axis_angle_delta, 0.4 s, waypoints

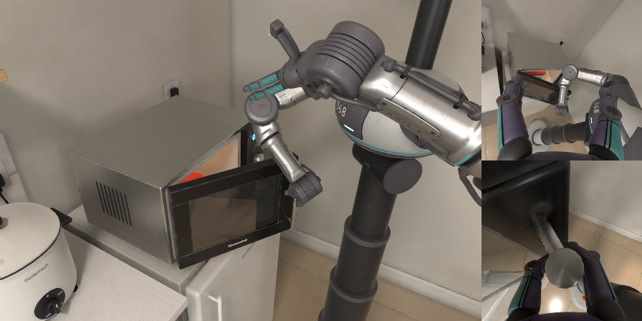R 139 -173 1029, -16 -73 -67, -98 21 0, 0, tips 0 4 90, 8 -1 93, -8 -1 93. L 315 106 1493, 9 -92 -37, -88 -25 41, 83, tips 0 50 96, 8 -49 97, -8 -49 97. Camera 495 598 1671, -21 -82 -54, -97 24 1

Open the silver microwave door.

right position: -0.5 6.4 -0.1; rotation: 0.16 -0.04 -0.99 15.6; gripper: 0.6; thumb: 0.0 -1.3 0.6; index: 0.0 0.9 0.3; middle: 0.0 1.0 0.4
left position: 0.0 0.0 0.0
